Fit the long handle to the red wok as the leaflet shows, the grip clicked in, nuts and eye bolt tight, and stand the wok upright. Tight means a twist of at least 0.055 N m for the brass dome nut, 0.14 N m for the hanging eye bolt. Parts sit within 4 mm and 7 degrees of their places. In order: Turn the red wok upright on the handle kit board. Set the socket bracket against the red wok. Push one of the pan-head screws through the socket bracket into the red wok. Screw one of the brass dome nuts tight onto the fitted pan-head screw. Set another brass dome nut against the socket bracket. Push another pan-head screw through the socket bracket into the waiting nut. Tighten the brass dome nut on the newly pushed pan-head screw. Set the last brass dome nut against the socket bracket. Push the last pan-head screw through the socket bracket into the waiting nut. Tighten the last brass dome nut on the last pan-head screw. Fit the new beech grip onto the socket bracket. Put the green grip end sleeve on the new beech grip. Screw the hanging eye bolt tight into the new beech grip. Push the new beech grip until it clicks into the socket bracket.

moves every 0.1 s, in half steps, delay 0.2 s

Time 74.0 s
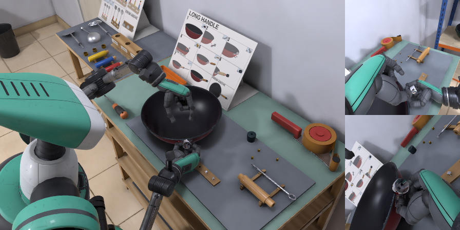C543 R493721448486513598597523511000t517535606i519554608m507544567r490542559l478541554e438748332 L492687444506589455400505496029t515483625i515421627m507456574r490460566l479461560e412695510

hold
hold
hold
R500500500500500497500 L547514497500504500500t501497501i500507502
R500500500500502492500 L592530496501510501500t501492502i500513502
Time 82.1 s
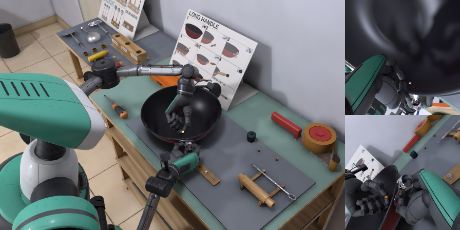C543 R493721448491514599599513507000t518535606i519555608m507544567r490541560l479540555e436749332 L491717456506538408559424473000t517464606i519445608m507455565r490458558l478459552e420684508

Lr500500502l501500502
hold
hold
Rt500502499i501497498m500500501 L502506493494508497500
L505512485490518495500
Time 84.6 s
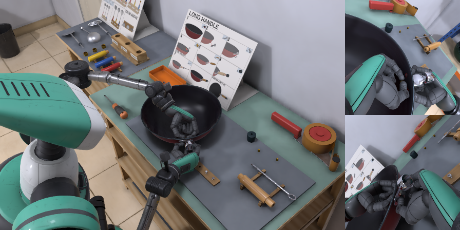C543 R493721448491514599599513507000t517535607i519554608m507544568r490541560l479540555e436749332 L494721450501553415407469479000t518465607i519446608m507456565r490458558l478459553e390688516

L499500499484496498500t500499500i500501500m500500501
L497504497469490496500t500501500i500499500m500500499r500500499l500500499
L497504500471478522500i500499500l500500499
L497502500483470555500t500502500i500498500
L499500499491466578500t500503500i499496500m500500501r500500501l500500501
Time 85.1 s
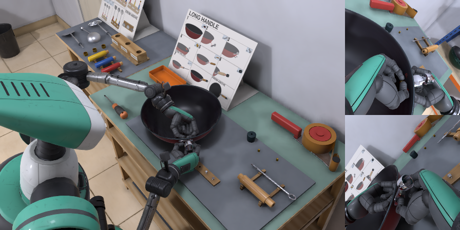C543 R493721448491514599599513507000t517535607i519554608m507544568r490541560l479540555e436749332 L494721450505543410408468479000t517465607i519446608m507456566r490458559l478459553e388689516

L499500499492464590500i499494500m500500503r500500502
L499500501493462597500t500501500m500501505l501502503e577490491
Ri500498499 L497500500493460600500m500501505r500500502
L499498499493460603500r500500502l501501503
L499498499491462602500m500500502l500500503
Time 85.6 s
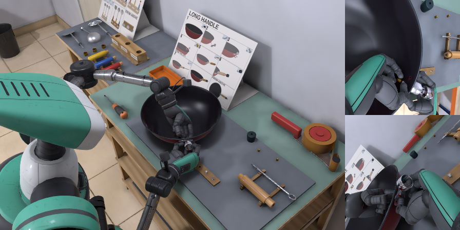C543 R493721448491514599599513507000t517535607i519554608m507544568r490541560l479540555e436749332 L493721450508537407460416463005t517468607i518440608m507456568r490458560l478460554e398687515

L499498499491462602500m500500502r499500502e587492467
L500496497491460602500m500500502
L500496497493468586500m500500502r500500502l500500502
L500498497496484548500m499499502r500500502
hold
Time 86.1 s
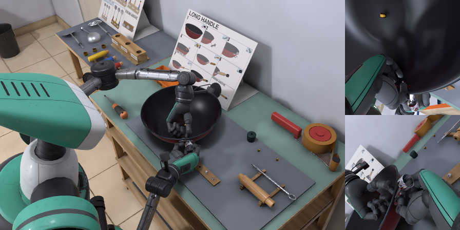C543 R493721448491514599599513507000t517535607i519554608m507544568r490541560l479540555e436749332 L493720450509538408556421473005t517468607i518438608m507457572r490458563l478461558e421686508

Lr500501501
Lr500501501l501500500
hold
Lr500501501
hold
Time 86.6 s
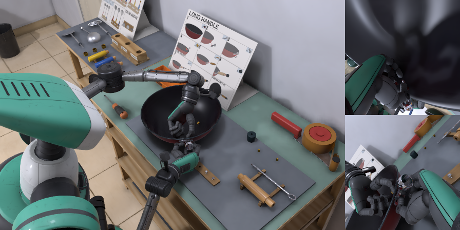C543 R493721448491514599599513507000t517535607i519554608m507544568r490541560l479540555e436749332 L493720449507538408573435479005t517468607i518438608m506456574r490459565l478461560e425686505

R499498501
hold
R500498503t501503498i500499500
R500498503
hold
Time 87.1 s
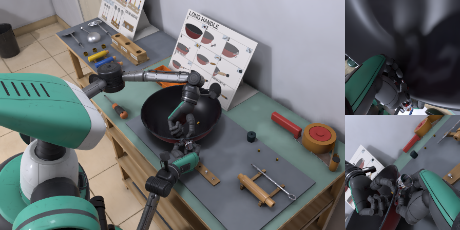C543 R493721448491514599599513507000t517535607i519554608m507544568r490541560l479540555e436749332 L493720449507538408573435479005t517468607i518438608m506456574r490460566l479461560e425686505

hold
Li500501500
R500500503t500504498i500497499m500500499
Rr500501499l500501499 Lt500500499
Rm500500498
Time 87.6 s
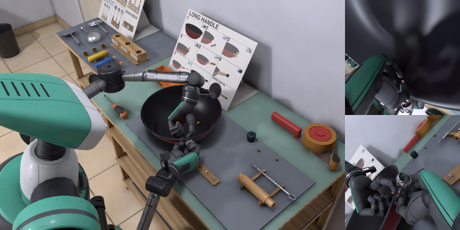C543 R493721449491514599599513507000t518535606i519555608m507544568r490541560l479540555e436749332 L493720449507538408573434479005t517468607i518438608m506456574r490460566l479461560e425686505

Rm500500498r500501498l500501498
Rt501505498m500500498
Li500501499
Rr500500499
L498496504t500502500i500498499
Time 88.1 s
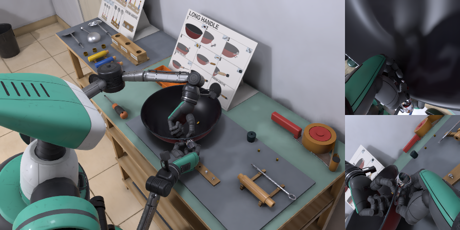C543 R493721449491514599599513507000t518535606i519555608m507544565r490542558l478541553e436749332 L493720449507538408573434479005t517467606i518439608m506456574r490460566l479461560e425686505

R500500503 L496486523i500497500
L496470545
L500450555500502497500
L507436551502510493500
L529434528508528482500e540452476
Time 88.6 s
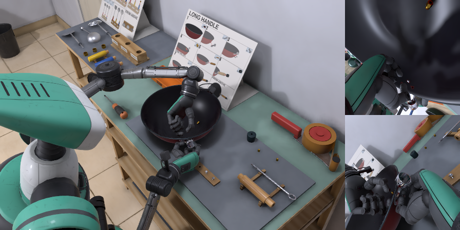C543 R493721449491514599599513507000t518536606i519555608m507544565r490542558l478541552e436749333 L492716456507538408572434479008t517469606i518436607m506456574r490460566l479461560e424685506

L551442504514544474500e561432454
R500500500t500503499 L563448488517552465500e573418440
Rt500502499m500500501r500500501l500500501 L567456484518556464500e564422428
Rm500500502r500500502 L567464484518558461500e559440425
Rl500499502 L567470484518558461500e552458424
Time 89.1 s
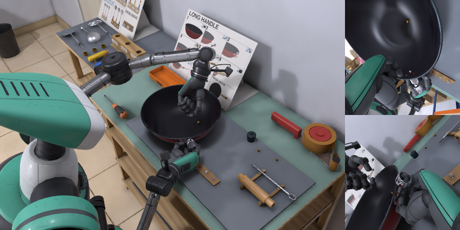C543 R493721449491514599599513507000t518536606i519555608m507544565r490542558l478541552e436749333 L503701460486546412545424453008t517469606i518436607m506456574r490460566l479461560e435671498

L566482482518556461500e546470429
L566492479518556461500
L564500481518558461500
L566508482518558461500
L566514482517556459500
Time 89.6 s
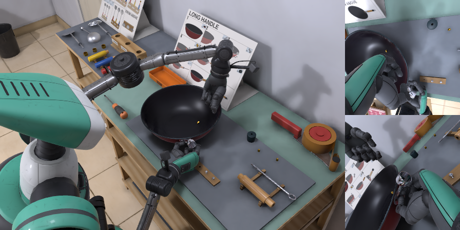C543 R493721449491514599599513507000t518535606i519555608m507544567r490542560l478540554e436749333 L521696456463569438481429433008t517469606i518436607m506456574r490460566l479461560e450660475

L564522481517556459500
L561530481518558461500
L561538481518558461500
L561548481515558461500e497516511
L560556482515558461500
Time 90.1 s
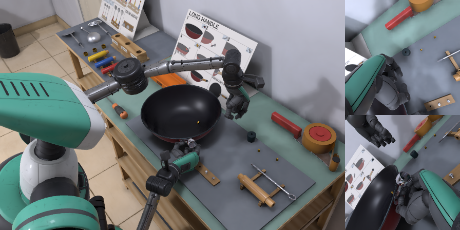C543 R493721449491514599599513507000t518535606i519555608m507544567r490542560l478540554e436749333 L536702453464587466432451446008t517469606i518436607m506456574r490460566l479461560e452660470

L559568481517556459500
L559576481517556459500
L559582483515558461500
L554580485514554462500
L534552490509534475500
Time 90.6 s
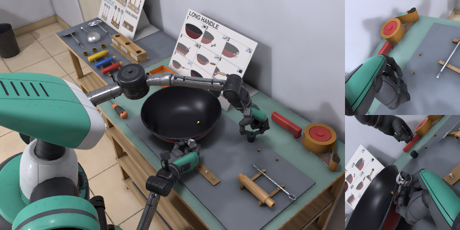C543 R493721449491514599599513507000t518535606i519555608m507544567r490542560l478540554e436749333 L552720450486599494402485486008t517469606i518436607m506456574r490460566l479461560e453668472

L511520495
hold
hold
L500502500499500499500
hold
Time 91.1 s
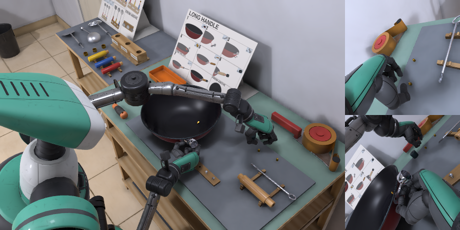C543 R493721449491514599599513507000t518535606i519555608m507544567r490542560l478540554e436749333 L559728448499600501400499506008t517469606i518436607m506456574r490460566l479461560e453676473

L500504500500512500500
L500512500500532500500
L501518501500546500500
L501520501500550500500
L501520499500542500500
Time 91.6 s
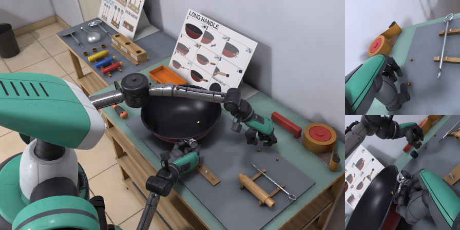C543 R493721449491514599599513507000t518535606i519554608m507544567r490542560l478540554e436749333 L559731449500600500402500522008t517469606i518436607m506456574r490460566l479461560e453678472

L500524500500528497500
L500524500500516497500
L500524503500506500500
L500520500
hold
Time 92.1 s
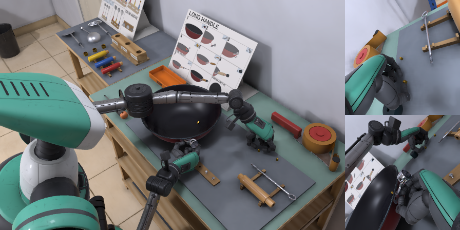C543 R493721449491514599599513507000t518535606i519554608m507544567r490542560l478540554e436749333 L559737449500600500412500548008t517469606i518436607m506456574r490460566l479461560e455684466

hold
hold
Lt500495500i500504500
hold
Li500504500
Li500505500
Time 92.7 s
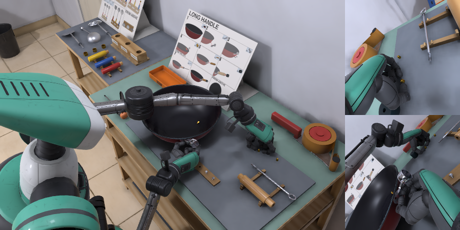C543 R493721449491514599599513507000t518535606i519554608m507544567r490542560l478540554e436749333 L559739449500600500412500548007t517469606i518437607m506456574r490460566l479461560e456685464

hold
Lt500499500i500505500
Lt500498500i500505500
Lt500502500i500501500
L497500500t501499498i501502498m500500499r500500499l500500499
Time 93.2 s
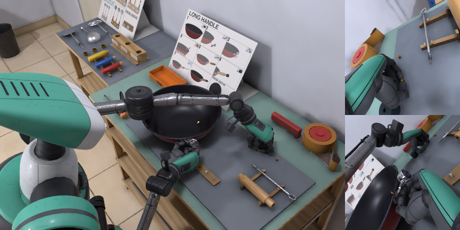C543 R493721449491514599599513507000t518535606i519554608m507544567r490542560l478540554e436749333 L559739449500600500412500548000t517464606i518443608m506456574r490460566l479461560e456685464

Lt501498498i501503498m500500497r500500497l500500497
Lt501496498l501500497
Lt500497499i500503499m500500497r500500497
Lt500497499m500500497r500500497l501499497
Lt500498500i500502499m500500497
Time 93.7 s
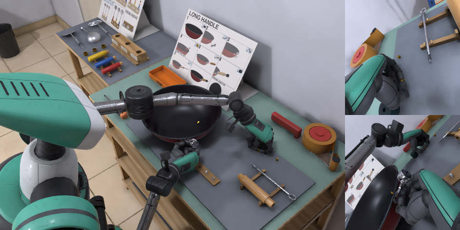C543 R493721449491514599599513507000t518535606i519554608m507544567r490542560l478540554e436749333 L559739449500600500412500548000t518464605i519445607m506456572r490460563l479461557e456685465

Lm500500497r500499498l500499498
hold
hold
Lm500500501
hold
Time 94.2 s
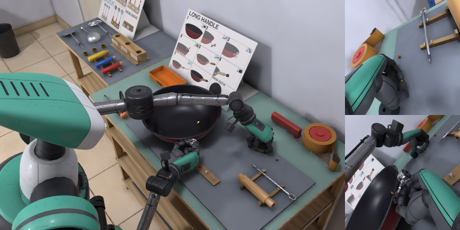C543 R493721449491514599599513507000t518535606i519554608m507544567r490542560l478540554e436749333 L559739449500600500412500548000t518464606i519445608m506456567r490459560l479460554e456685465

hold
L500484500
L499466501500498500500
L491442503500490506500e497464520
L481426504497480514500
L469420508495464524500
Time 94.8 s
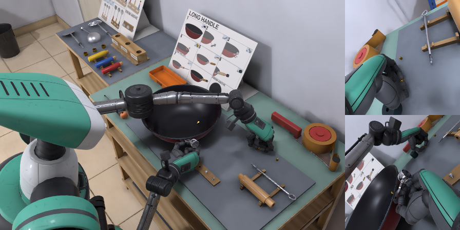C543 R493721449491514599599513507000t518535606i519554608m507544567r490542560l478540554e436749333 L559735449500600500412500547000t518464606i519445608m506456568r490459560l479460554e455683466

L454428510493452534500
L450434514492446538500
L450438514492444538500
L449444515492444538500t500497499i500503499m500500499
L449452515493444539500r500499499
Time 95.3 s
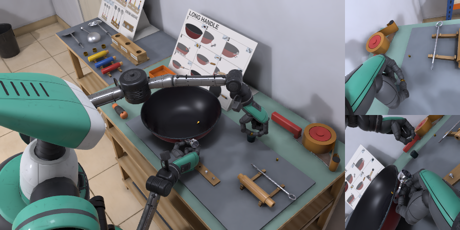C543 R493721449491514599599513507000t518535606i519554608m507544567r490542560l478540554e436749333 L549717451478597491403480515000t518464606i519445608m506456568r490459560l479460554e453671471

L447460517492444541500t501496498m500499498l500499499
L447468514492444541500i501504498m500499498r500499498e497476491
L446474515490444539500l500499499e496480501
L444480517493444539500t500496499m500500499l500500499
R499498501501500499500 L443486515493444539500
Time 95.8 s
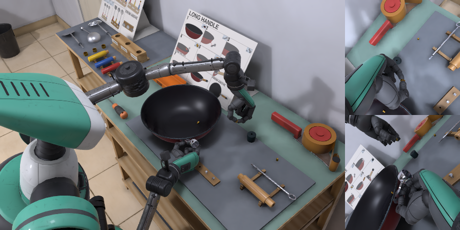C543 R493721449491514599599513507000t518535606i519554608m507544567r490542560l478540554e436749333 L535704454457584467420448470000t518464606i519445608m506455566r490458559l479459553e452663471

L443494515490444539500
L444498517490444539500
L443502518490444539500
R500498500 L440508515490444539500
L440512515490444539500e466514554
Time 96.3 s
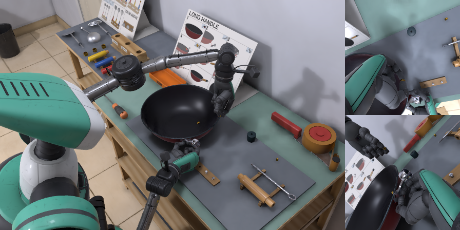C543 R493721449491514599599513507000t518535606i519554608m507544567r490542560l478540554e436749333 L521700457457565438467424444000t518464606i519445608m506455565r490458558l478459552e449662478

L440520515490444539500e460516557
L440528515490444539500
L440538515490444539500
L440540512490444539500
L440544512490444539500
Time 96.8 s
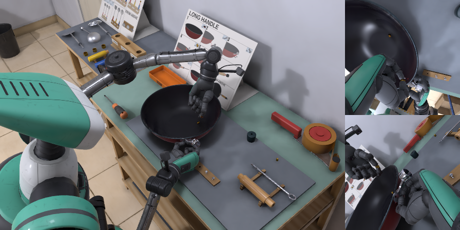C543 R493721449491514599599513507000t518535606i519554608m507544567r490542560l478540554e436749332 L505704460480546414530419450000t518464606i519445608m506455565r490458558l478459552e436669496

L443546507490446536500
L460546480492460527500e454520533
L477540455494476517500
L491524462497490508500
hold
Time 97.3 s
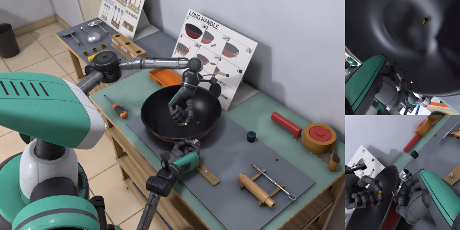C543 R493721449491514599599513507000t518535606i519554608m507544567r490542560l478540554e436749333 L493716459508538408569432477000t518464606i519445608m506455565r490458558l478459552e423675507

Lt500497498
L500500500t500498499i500502499m500500501
Lr500500501l501501501
Lt501498499m500501502r500500502l501501502
L500480503499502499500
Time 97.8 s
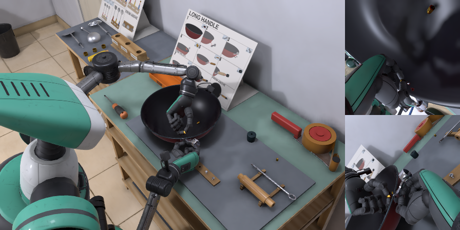C543 R493721449491514599599513507000t518535606i519554608m507544567r490542560l478540554e436749333 L492718456509538408572433480000t517464606i519445608m506455565r490458558l478459552e423676507

L500446508499504496500
L501432504498514483500
L506446492494528467500
L509464483491538456500
L512472481490542452500
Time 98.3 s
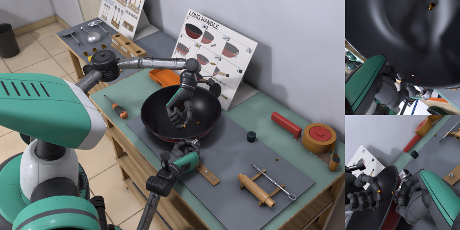C543 R493721449491514599599513507000t518535606i519554608m507544567r490542560l478540554e436749333 L492709457507536407567429477000t518464606i519445608m506457567r490458560l479460554e422674507

L511474479489544450500e503494497
L511476479492544450500
L511478479492544450500
L509484480493544452500
L509484483496546452500
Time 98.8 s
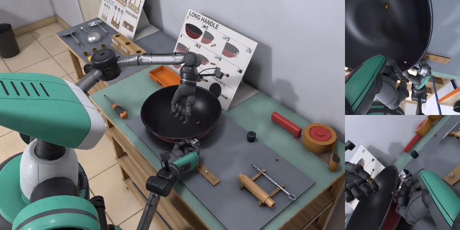C543 R493721449491514599599513507000t518535606i519554608m507544567r490542560l478540554e436749333 L494701452484530406519407468000t518464606i519445608m506457567r490458560l479460554e423672506

L508486485497546453500
L505490485497546453500
L505492485500546453500e501498499
L506492486500546453500e501496499
L505494487501548455500
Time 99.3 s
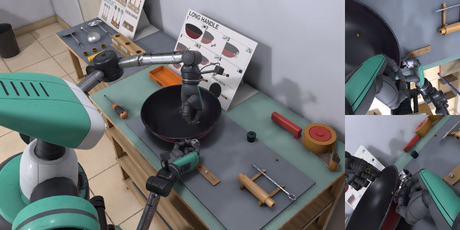C543 R493721449491514599599513507000t518535606i519554608m507544567r490542560l478540554e436749333 L496698447458539418460411478000t518464606i519445608m506457567r490458560l479460554e425673505

L506498489503548456500i501504498
L509500489504548455500t500497499
L507500490506548453500m500499499r499500499l500499499
L509502492507548455500r499500498
L509504492508548456500t500496498m500499498l500499498
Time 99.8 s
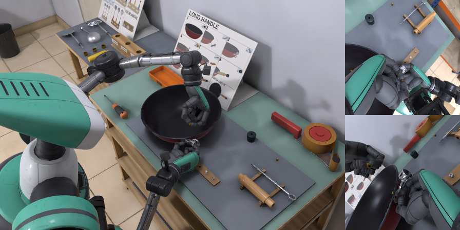C543 R493721449491514599599513507000t518535606i519554608m507544567r490542560l478540554e436749333 L497698445447559439425433500000t518464606i519445608m506457567r490458560l479460554e427674504

L510506493508550456500e500500500
L510506493511550456500
L513508493511548456500
L514508492513548458500
L514510492514548457500
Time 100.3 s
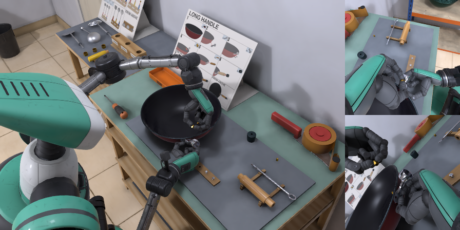C543 R493721449491514599599513507000t518535606i519554608m507544567r490542560l478540554e436749333 L500700444455583468413466535000t518464606i519445608m506455565r490458558l478459552e427675504

L516510493515548455500
L517512495517548457500
L517514495517546459500
L516516493517544459500e497508503
L516518496515540464500e493508504
